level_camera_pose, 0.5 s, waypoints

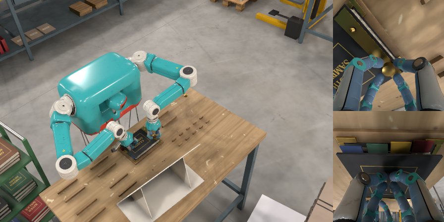R -246 1438 1184, 30 91 28, -6 -27 96, 9, tips 0 -11 123, 12 0 123, 0 11 123, -12 0 123. L -129 1434 1247, 0 100 1, 61 -1 79, 26, tips 0 20 122, 20 0 122, 0 -20 122, -20 0 123. Base. Camera 1494, -3 71 71, 100 4 0
R438859546530591528494473596009t500500500i500500500m500500500r500500500 L468859562500600501561499579026t500500500i500500500m500500500r500500500 B500500500

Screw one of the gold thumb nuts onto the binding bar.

R438861546529591528494473596015t500494502i506500502m500500501 L468857562500600501517499599030t500502501i502500501m500498501r498500500
